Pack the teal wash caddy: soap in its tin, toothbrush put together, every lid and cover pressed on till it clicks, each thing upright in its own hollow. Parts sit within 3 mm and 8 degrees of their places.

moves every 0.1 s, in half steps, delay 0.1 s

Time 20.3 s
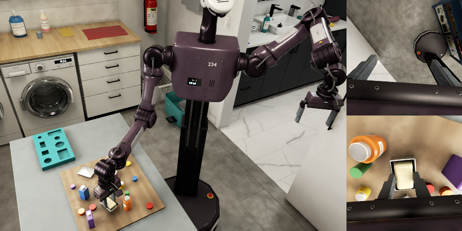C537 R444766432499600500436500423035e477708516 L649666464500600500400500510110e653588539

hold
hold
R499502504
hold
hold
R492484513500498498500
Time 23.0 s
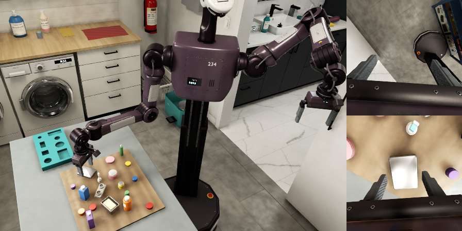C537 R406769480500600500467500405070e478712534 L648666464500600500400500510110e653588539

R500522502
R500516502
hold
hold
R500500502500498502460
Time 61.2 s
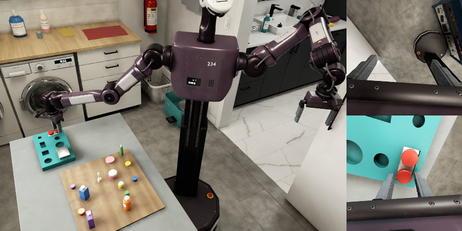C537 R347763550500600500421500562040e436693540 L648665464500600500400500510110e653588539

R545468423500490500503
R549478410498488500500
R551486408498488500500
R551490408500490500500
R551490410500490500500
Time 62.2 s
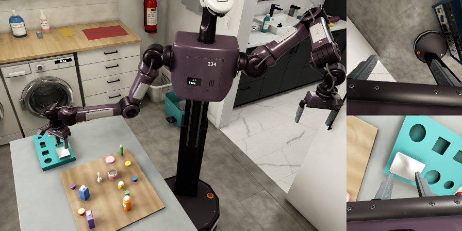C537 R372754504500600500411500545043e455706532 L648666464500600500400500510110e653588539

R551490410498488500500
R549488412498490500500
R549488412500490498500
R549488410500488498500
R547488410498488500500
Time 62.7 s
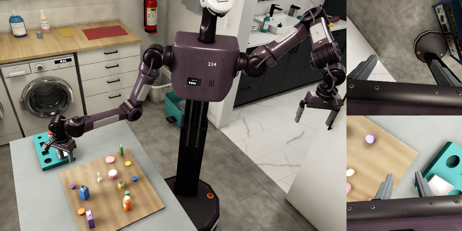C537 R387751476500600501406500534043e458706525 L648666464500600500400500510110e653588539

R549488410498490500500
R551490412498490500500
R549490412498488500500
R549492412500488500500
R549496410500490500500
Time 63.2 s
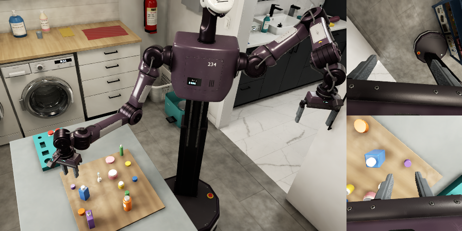C537 R401749450500600500403500524043e459703514 L648666464500600500400500510110e653588539

R546514416498490500500
R541540423498490500500
R537556435498492500500
R530558446498494500500e516478456
R522552461498494500500
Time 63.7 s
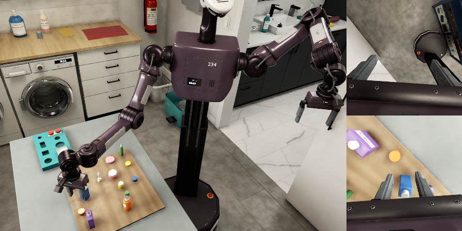C537 R413758428500600501401500516043e464697499 L648666464500600500400500510110e653588539

R513544478
R507530491
R502514498
R500502502
hold
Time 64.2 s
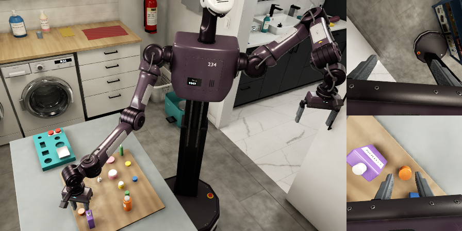C537 R415767423500600500401500513043e465694495 L648666464500600500400500510110e653588539

hold
hold
hold
R495498503
hold
hold
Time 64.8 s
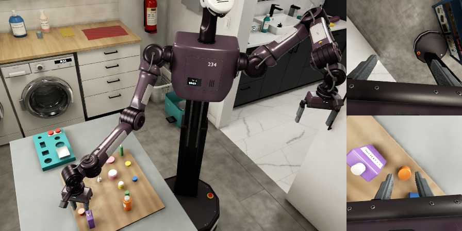C537 R415766423500600500401500514043e465694496 L648666464500600500400500510110e653588539

hold
R500514502
R501528504
R501526504
R502516502
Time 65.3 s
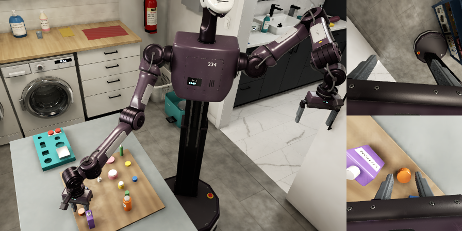C537 R415771423500600500401500514043e464693494 L648666464500600500400500510110e653588539

R500506502
hold
hold
R499498504500500500460
R499500504500498500460
R500500502500500500460
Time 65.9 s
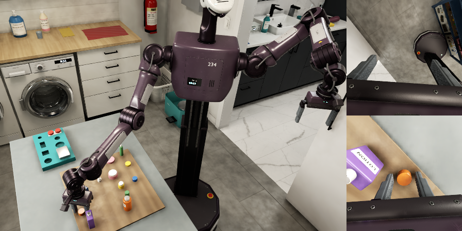C537 R415772423500600500401500513043e464693494 L648666464500600500400500510110e653588539

hold
R500498502500500500467
hold
R501494504
R511478506500498500500
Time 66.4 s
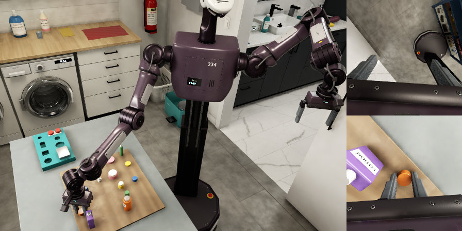C537 R415772423500600500401500513028e464693494 L648666464500600500400500510110e653588539

R527464508500494500500
R557456514500488500500
R586454520500482500500
R598454522502480500500
R600456522502480500500
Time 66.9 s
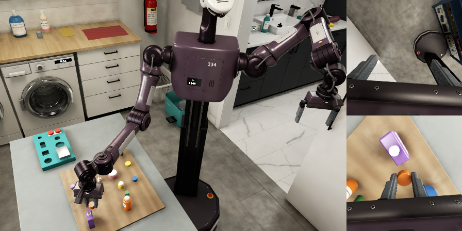C537 R432760427499600500400499501028e472703506 L649666464500600500400500510110e653588539

R600456522500480498500
R596458521500480498500
R588462518502480498500
R578468517502484498500e507510523
R561482514500488498500
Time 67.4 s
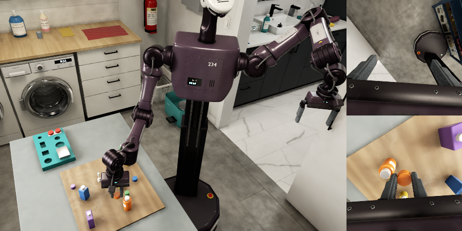C537 R458749432499600500401499483028e474708517 L649666464500600500400500510110e653588539

R543496512500490498500
R521500507
R506500503
hold
hold
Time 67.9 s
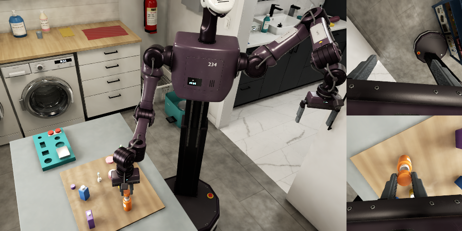C537 R464749433500600500402500479028e476709519 L649666464500600500400500510110e653588539

R499510496
R501520492
R501520496
R498516500
R498516502
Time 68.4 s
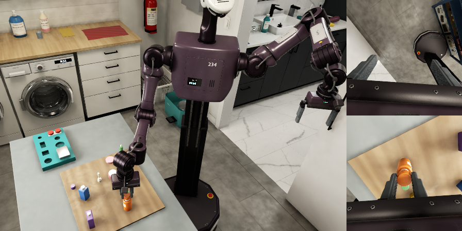C537 R464753431500600500402500479028e477709518 L649666464500600500400500510110e653588539

R498516502
R498516502
R497514504
R497518504
R498520502
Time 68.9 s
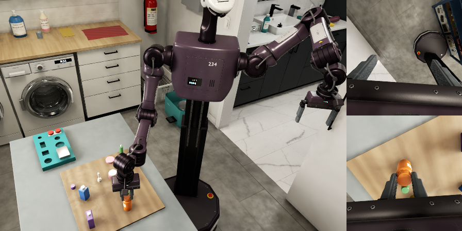C537 R464756431500600500402500479028e479709518 L649666464500600500400500510110e653588539

R498508502
R497494504
R497484504
R497476504
R499480504
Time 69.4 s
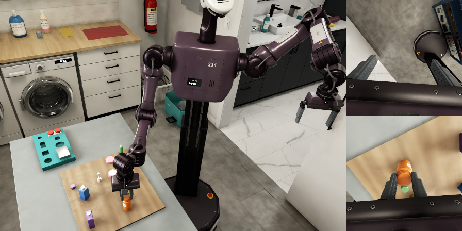C537 R464753431500600500402500479028e477709518 L648666463500600500400500510110e653588539

hold
hold
hold
hold
hold
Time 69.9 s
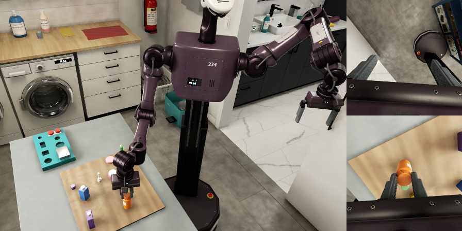C537 R464752431500600500402500479028e477709518 L649666464500600500400500510110e653588539

hold
hold
hold
hold
hold
R491478505
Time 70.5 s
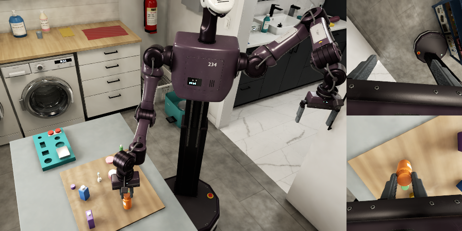C537 R464752431500600500402500479028e477709518 L649666464500600500400500510110e653588539

R483456510
R458448524
R436450540
R419468547
R412492552
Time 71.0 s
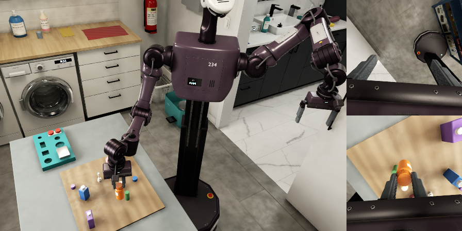C537 R451741439500600500402500479028e470709522 L649666464500600500400500510110e653588539

R410504554
R410504554
R410502552
R410504552
R410504554
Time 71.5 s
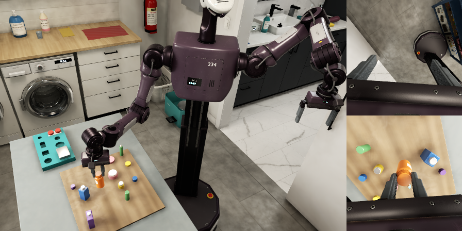C537 R426742453500600500402500479028e467709528 L649666464500600500400500510110e653588539

R410504554
R410502554
R410502554
R410502554
R412504552
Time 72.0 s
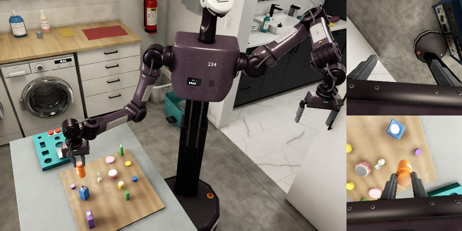C537 R401743467501600500402501479028e462708528 L648666464500600500400500510110e653588539

R410502552
R410502552500502502500
R410502554
R412502554
R412502552
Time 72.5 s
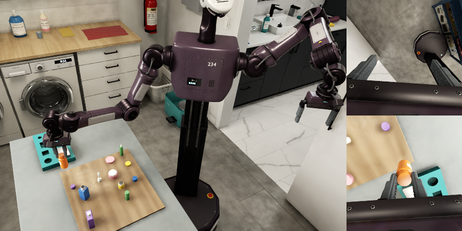C537 R375745482500600500402500479028e452703525 L648666464500600500400500510110e653588539

R414502553
R421500548
R432502541
R449508533
R466512524
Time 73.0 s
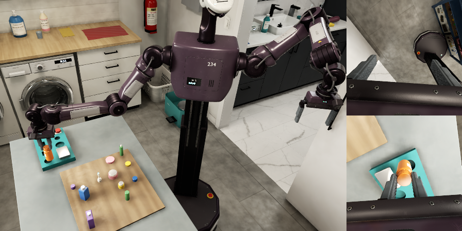C537 R355747494500600500402500479028e440694523 L648665464500600500400500510110e653588539

R484506512
hold
hold
hold
R502498502
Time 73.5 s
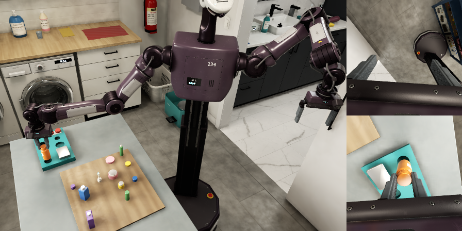C537 R353748495500600500402500479028e438693522 L648666464500600500400500510110e653588539

hold
R502504498
R505512495
R505518493
R503518496
R502516500
